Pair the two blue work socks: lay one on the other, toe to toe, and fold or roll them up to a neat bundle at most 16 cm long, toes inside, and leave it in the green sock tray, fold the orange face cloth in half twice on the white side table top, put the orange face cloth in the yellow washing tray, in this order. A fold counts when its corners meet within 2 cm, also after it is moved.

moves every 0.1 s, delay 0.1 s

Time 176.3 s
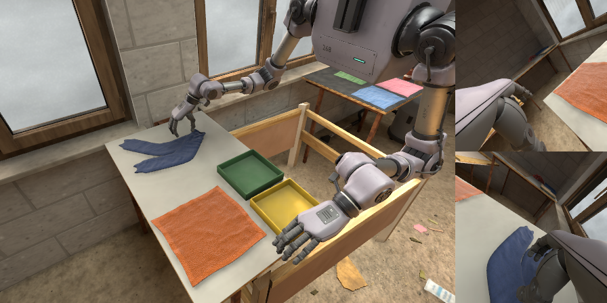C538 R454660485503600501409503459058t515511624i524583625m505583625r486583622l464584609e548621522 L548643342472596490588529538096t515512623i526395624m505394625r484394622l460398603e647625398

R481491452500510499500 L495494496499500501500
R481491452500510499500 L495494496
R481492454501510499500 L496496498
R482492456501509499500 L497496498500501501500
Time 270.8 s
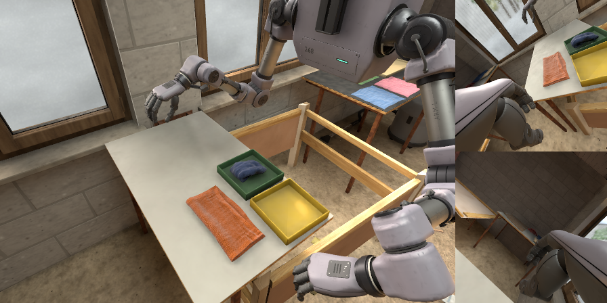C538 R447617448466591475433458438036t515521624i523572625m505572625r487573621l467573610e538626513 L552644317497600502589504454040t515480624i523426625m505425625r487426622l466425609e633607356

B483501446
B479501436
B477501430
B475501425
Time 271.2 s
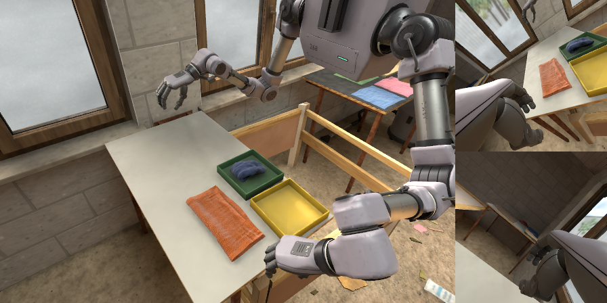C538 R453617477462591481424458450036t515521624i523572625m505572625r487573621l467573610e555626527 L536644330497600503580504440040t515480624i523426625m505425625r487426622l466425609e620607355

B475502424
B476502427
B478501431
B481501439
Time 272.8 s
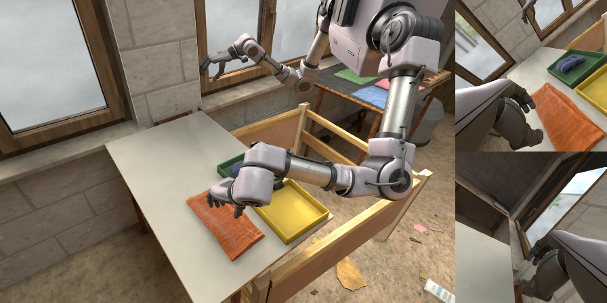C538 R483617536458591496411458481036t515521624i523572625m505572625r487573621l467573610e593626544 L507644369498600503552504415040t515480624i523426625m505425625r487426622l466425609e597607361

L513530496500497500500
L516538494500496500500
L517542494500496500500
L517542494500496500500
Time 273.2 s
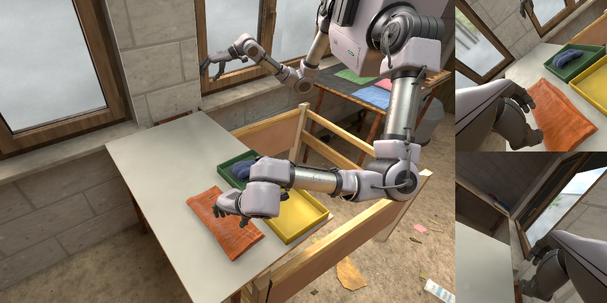C538 R483617536458591496411458481036t515521624i523572625m505572625r487573621l467573610e593626544 L513658367498600504557504418040t515480624i523426625m505425625r487426622l466425609e604609362

L516541495500496501500
L515539495500496501500
L510535497500497500500
L504529499
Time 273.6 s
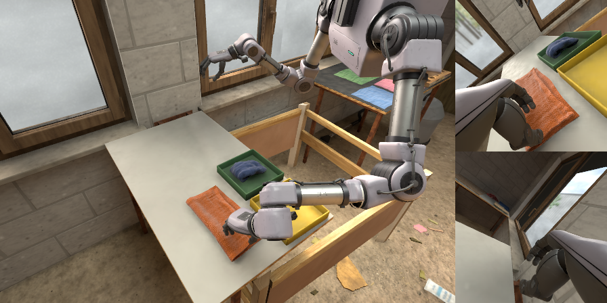C538 R483617536458591496411458481036t515521624i523572625m505572625r487573621l467573610e593626544 L519673365497600504561505421040t515480624i523426625m505425625r487426622l466425609e609612364

L500522500
L501514499
L505507493
L510502486
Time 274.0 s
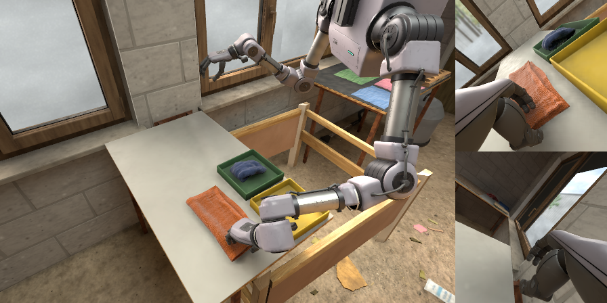C538 R483617536458591496411458481036t515521624i523572625m505572625r487573621l467573610e593626544 L520683365497600504562505421040t515480624i523426625m505425625r487426622l466425609e607614368

L514500481i500500501m500501500
L516500480
L516501481
L516501480
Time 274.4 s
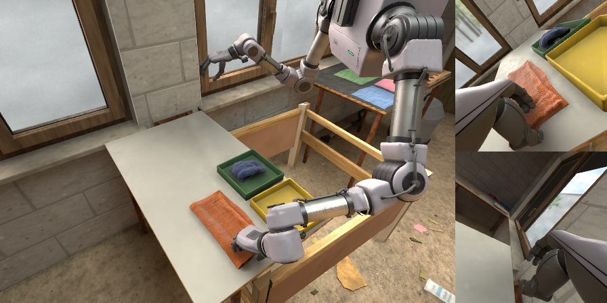C538 R483617536458591496411458481036t515521624i523572625m505572625r487573621l467573610e593626544 L526683357497600504561505421040t515480624i523425626m505425625r487426622l466425609e611610362

L516501480500500500500
L515501481502500502500
L513504485507500505500
L509505488512500509500i500501499m500502500
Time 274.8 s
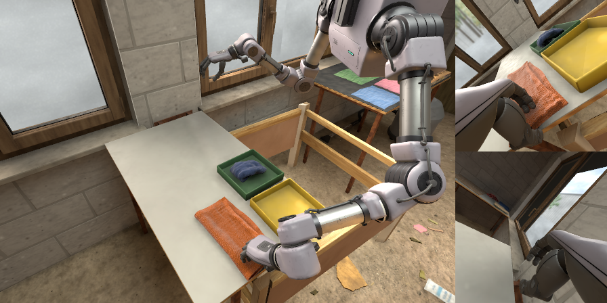C538 R483617536458591496411458481036t515521624i523572625m505572625r487573621l467573610e593626544 L532684349495600506561508421040t515480624i523425626m505425625r487426622l466425609e614605356

L507506491515500511500
L507506491515500511500
L505505492513500511500
L504505494512500510500t500498500m500503500r500503500l500502500
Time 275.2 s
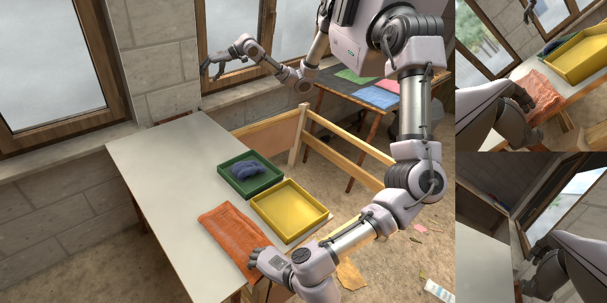C538 R483617536458591496411458481036t515521624i523572625m505572625r487573621l467573610e593626544 L534685346482595524559530425040t515480624i523426625m505425625r487426622l466425609e609604355

L502502499507500506500t500499500m500501500l501503500
L499500503t500491499i500504500m500503500r500505500l501505500
L499500503t500499500i500500501m500501500r500502500l500501500
L498499503t500497500i500503500m500505500r500504500l501503500
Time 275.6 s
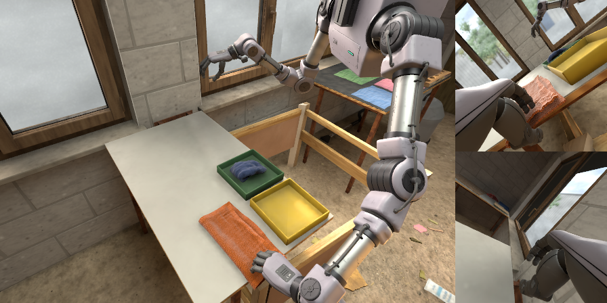C538 R483617536458591496411458481036t515521624i523572625m505572625r487573621l467573610e593626544 L535686346472590534555544429033t515476624i523428625m505428625r487430622l467429609e601603356

L498499503t500497500i500504500m500505500r500505500l501505500
L498499502i499507500m500505500r501506500
L498499502i499508500m500505500r501506500l501504500
L498499502t500496500i500505500m500505500r501506499l501504500
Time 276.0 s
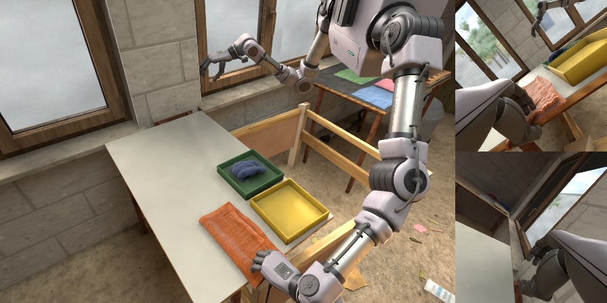C538 R483617536458591496411458481036t515521624i523572625m505572625r487573621l467573610e593626544 L534685347473590534555544429026t515473624i522432625m505433625r488435622l468433609e602604356

L499499502t500493501i499506500m500505500r500506499l501504500
L499499502t500497501i499506500m500505500r500505500l501504500
L499499502t500496500m500506500r500505500l501504500
L499500502t500494500i499507500m500506500r500505500l501504500
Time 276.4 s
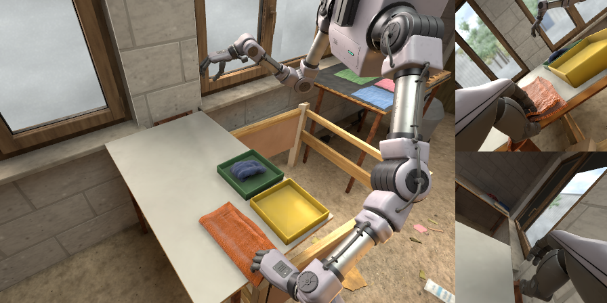C538 R483617536458591496411458481036t515521624i523572625m505572625r487573621l467573610e593626544 L533685348473590534555544429015t515468625i522439626m505438626r488442622l469438609e603604356

L499500502i499507499m500506499r501506500l501504500
L499499502t500494499i499507499m500507499r500506500l501504500
Lt500498499i499508499m500506499r501506500l501505500
L499500501500500499500m500506499r501506499l501505500
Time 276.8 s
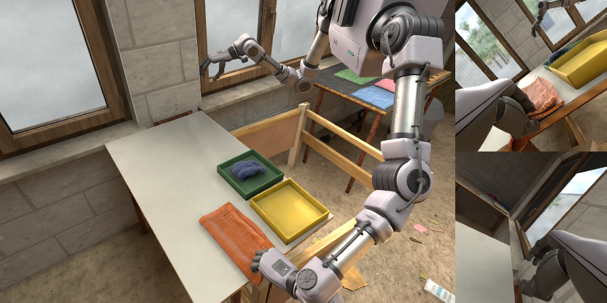C538 R483617536458591496411458481036t515521624i523572625m505572625r487573621l467573610e593626544 L533684348473590534555544429006t515465625i521444626m505444626r489448622l470443609e604604356

L497495503498500498500i499508498m500507499l501505500
L495488506495500496500l501505500
L494480510492500494500m500506499l501504500
L491475512491500493500t501486496i499506498m500504498
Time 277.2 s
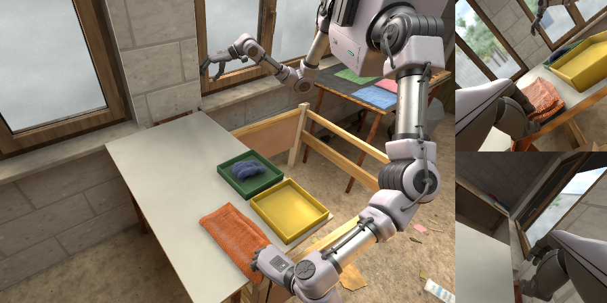C538 R483618536458591496411458481036t515521624i523572625m505572625r487573621l467573610e593626544 L532681350477593530557538427004t515468625i521449626m505448626r489453621l471450609e612602354

L491476511492500494500t503471489i499514494m500507496
L493481509494500496500t506458478i498522489m500511493
L497490505497500498500t506456476i498523488m500513493
L499497502499500499500
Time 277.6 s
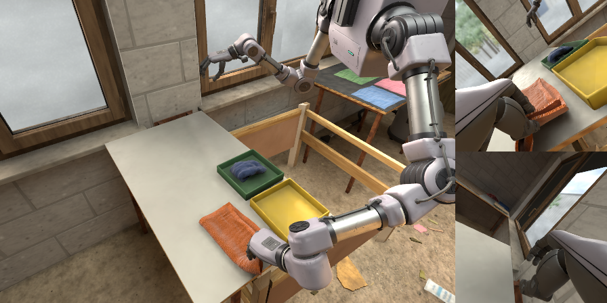C538 R483617536458591496411458481036t515521624i523572625m505572625r487573621l467573610e593626544 L529672354484597519560525424001t514465625i521450625m505448626r489453621l472451609e617599351

hold
Li498524488
hold
Lt507458477m500514493
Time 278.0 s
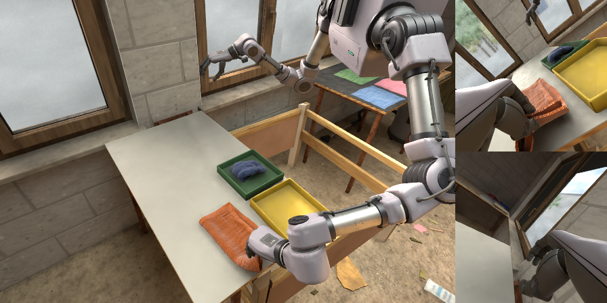C538 R483617536458591496411458481036t515521624i523572625m505572625r487573621l467573610e593626544 L529672354485597519560524424000t514464624i521450626m505448626r489453621l472451609e617599351

hold
hold
L498497503497501497500
L495494507494501495500
L491490511490500492500
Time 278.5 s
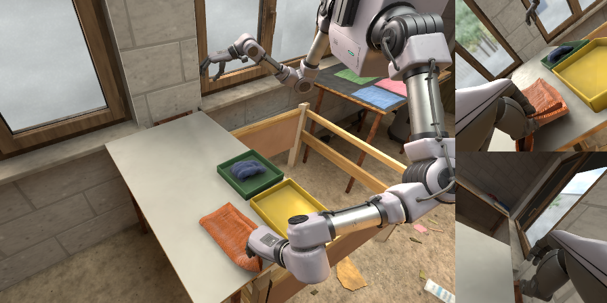C538 R483618536458591496411458481036t515521624i523572625m505572625r487573621l467573610e593626544 L528671354487598516560521423000t514464624i521450626m505448626r489453621l472451609e617600351

L489488514487500490500
L487486515486500489500
L486486516485500489500
L486489515485500489500
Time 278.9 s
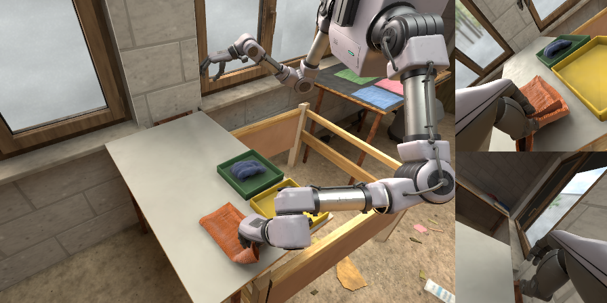C538 R483618536458591496411458481036t515521624i523572625m505572625r487573621l467573610e593626544 L525667359500600501561501421000t514464624i521450625m505448626r489453621l472451609e614604356

L486492516485500488500
L484497519485501488500
L481500523485501488500
L480504526486500488500
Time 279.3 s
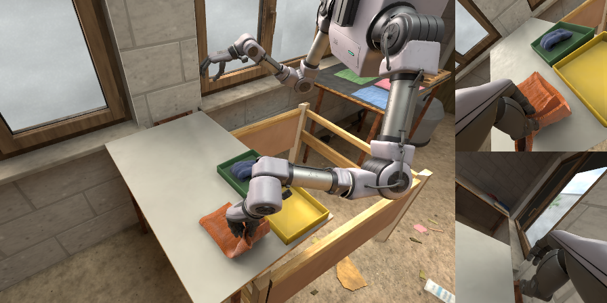C538 R483618536458591496411458481036t515521624i523572625m505572625r487573621l467573610e593626544 L518663366518596477558471424000t514464624i521450625m505448626r489453621l472451609e597618378

L479508527486500488500
L479511527485501488500
L479512527485502488500
L481513525487502490500
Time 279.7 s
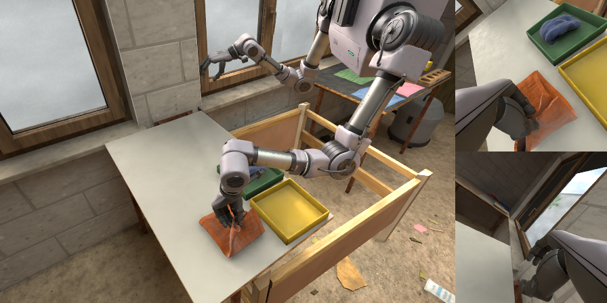C538 R483617536458591496411458481036t515521624i523572625m505572625r487573621l467573610e593626544 L510666376534585459552447433000t514464624i521451625m505449626r489453621l472451609e578620402

L483513522490501492500
L484515521491501493500
L483516521492501494500
L484517520492501494500
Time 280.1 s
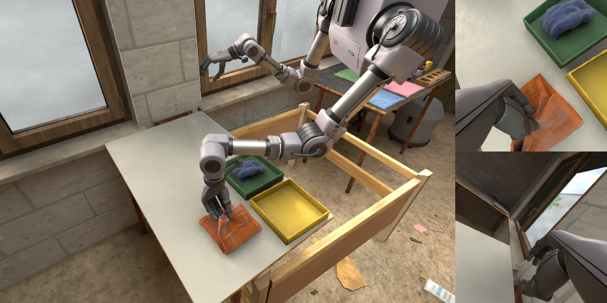C538 R483617536458591496411458481036t515521624i523572625m505572625r487573621l467573610e593626544 L503671385543573447544432441000t514464624i521451625m505449626r489453621l472451609e566614415

L485516519492500494500
L486515517493500495500
L488513515494501496500
L494508509
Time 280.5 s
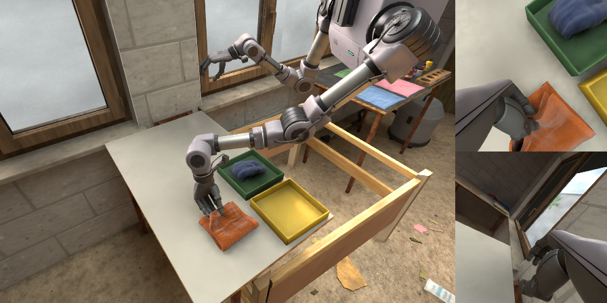C538 R483617536458591496411458481036t515521624i523572625m505572625r487573621l467573610e593626544 L497677392549563440538423449000t513464624i521451625m505449626r489453621l472451609e553603421

hold
hold
hold
L499500500
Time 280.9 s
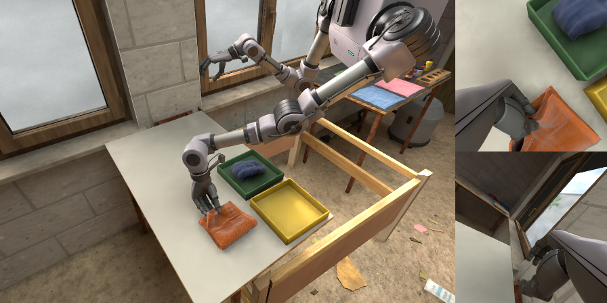C538 R483618536458591496411458481036t515521624i523572625m505572625r487573621l467573610e593626544 L496679394549562438537421450000t513464624i521451625m505449626r489453621l472451609e552602421

hold
hold
L501500504
L502501507
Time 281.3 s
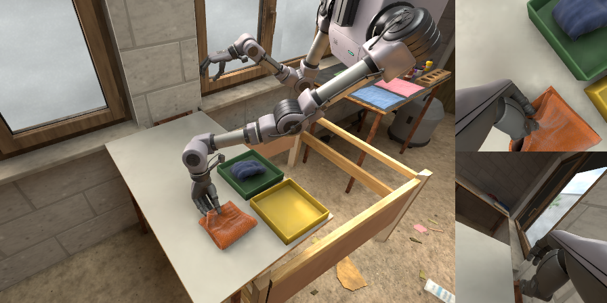C538 R483617536458591496411458481036t515521624i523572625m505572625r487573621l467573610e593626544 L496679394549562438537421450000t513464624i521451625m505449626r489453621l472451609e552602421

L502501507
hold
L500500500
hold
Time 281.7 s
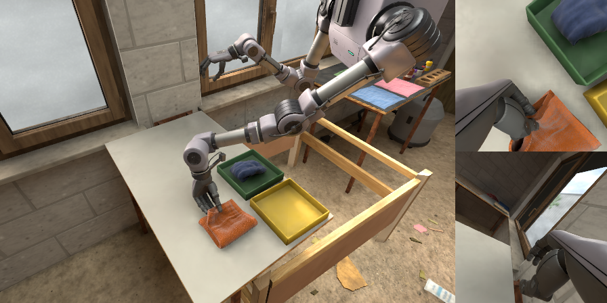C538 R483617536458591496411458481036t515521624i523572625m505572625r487573621l467573610e593626544 L497679396549562438537421450000t513464624i521451625m505449626r489453621l472451609e553603422

hold
hold
L501499499t507458478i498522489r500499500
L501498499t505473488i499508496m500501497r499490502l498492501
L501497498t502502499i502483502m500488500r498475502l495477502
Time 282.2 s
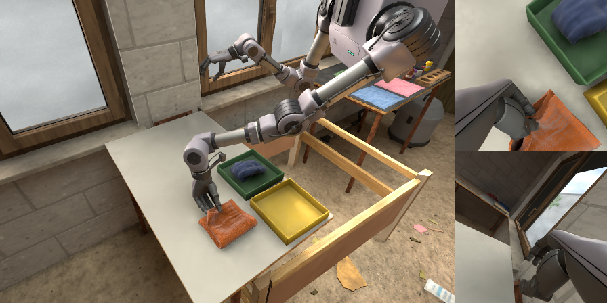C538 R483617536458591496411458481036t515521624i523572625m505572625r487573621l467573610e593626544 L497679396549562438537421450000t513464625i521451625m505449626r489452621l472451609e554603422

L501497498t501523500i503470500m500476500r497466501l494474501
L501497498t502528501m500473500r498476499l495476499
L501496500t500523500i502481498r499489498
L497493505501500501500t500508499i501492499m500491499r500497499
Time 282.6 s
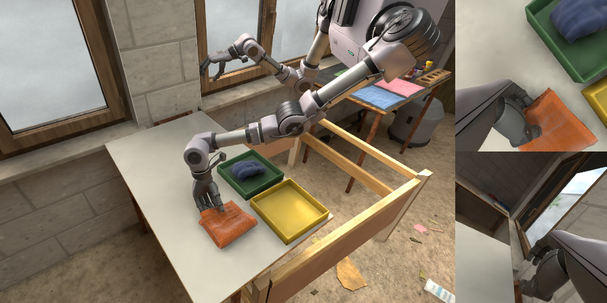C538 R483617536458591496411458481036t515521624i523572625m505572625r487573621l467573610e593626544 L497677395549562438537421450047t515485625i523423626m505423625r486420622l465422610e555604422

L493489510502500501500t500501500
L491484512504500503500t500499500m500499500
L492480509506500505500i500501500
L500477500510499508500m500501500
